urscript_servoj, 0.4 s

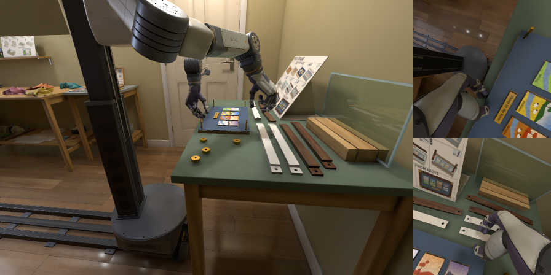R joints 40 47 -60 102 40 -68 76, 537 -202 896, -15 31 -94, 91 -33 -25, 32, tips 15 23 124, 24 70 125, 6 70 125, -10 41 65, -22 39 60. L joints 59 17 -110 110 49 -72 -117, 337 -23 829, 47 -46 -75, 59 -47 66, 20, tips 15 -29 124, 24 -64 126, 6 -64 125, -10 -41 66, -21 -39 59. Torso joints 809. Base. Camera 299 -889 1078, 5 92 -40, 100 -6 -3
servoj([0.6994, 0.8200, -1.0438, 1.7779, 0.6923, -1.1886, 1.3322]) # right
rq_move(171) # right
set_thumb([0.015, 0.023, 0.124]) # right
set_index([0.024, 0.070, 0.125]) # right
set_middle([0.006, 0.070, 0.125]) # right
set_ring([-0.010, 0.041, 0.065]) # right
set_little([-0.022, 0.039, 0.060]) # right
servoj([1.0371, 0.2992, -1.9234, 1.9180, 0.8511, -1.2495, -2.0427]) # left
rq_move(201) # left
set_thumb([0.015, -0.029, 0.124]) # left
set_index([0.024, -0.064, 0.126]) # left
set_middle([0.006, -0.064, 0.125]) # left
set_ring([-0.010, -0.041, 0.066]) # left
set_little([-0.021, -0.039, 0.059]) # left
set_torso([0.809])
set_base([0.000, 0.000, 0.0000])

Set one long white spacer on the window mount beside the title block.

servoj([0.6203, 1.0121, -1.0637, 1.8356, 0.4929, -1.0303, 1.2027]) # right
set_little([-0.021, 0.039, 0.060]) # right
servoj([1.0373, 0.3003, -1.9232, 1.9176, 0.8518, -1.2481, -2.0440]) # left
rq_move(200) # left
set_middle([0.006, -0.065, 0.125]) # left
set_little([-0.021, -0.039, 0.058]) # left
